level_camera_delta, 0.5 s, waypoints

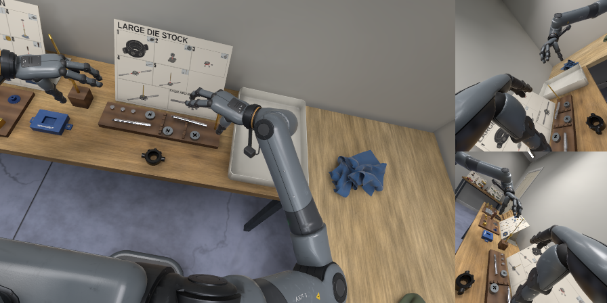R 42 585 421, -43 86 27, -73 -51 46, 96, tips 17 -13 122, 29 106 123, 6 107 125, -13 41 72. L -302 589 467, 47 87 15, -83 49 -28, 96, tips 17 13 122, 29 -106 123, 6 -107 125, -13 -40 67. Base. Camera 882, 16 87 47, 98 -18 0

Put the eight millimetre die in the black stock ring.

R510510502493518497484t500513502i499488501m500487500r500500495 L517523496503518506485t500487502i499509501m500513500r500500500 B500500500
